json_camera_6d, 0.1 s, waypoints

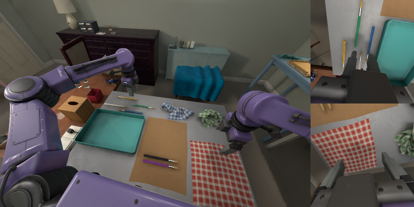R 277 147 429, 0 66 75, 23 -73 64, 94. L -140 -70 634, 0 66 75, -23 73 -65, 28. Base. Camera 590, 0 -66 -75
{"right": {"position": [0.277, 0.147, 0.429], "rotation": [-0.972, -0.176, 0.152, 0.233, -0.728, 0.645], "gripper": 0.094}, "left": {"position": [-0.140, -0.070, 0.634], "rotation": [0.973, 0.174, -0.150, -0.229, 0.727, -0.647], "gripper": 0.028}, "base": [0.000, 0.000, 0.000]}

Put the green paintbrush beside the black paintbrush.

{"right": {"position": [0.276, 0.148, 0.428], "rotation": [-0.972, -0.178, 0.152, 0.234, -0.726, 0.647], "gripper": 0.094}, "left": {"position": [-0.106, -0.041, 0.680], "rotation": [0.973, 0.174, -0.150, -0.230, 0.727, -0.647], "gripper": 0.028}, "base": [-0.001, 0.000, 0.000]}
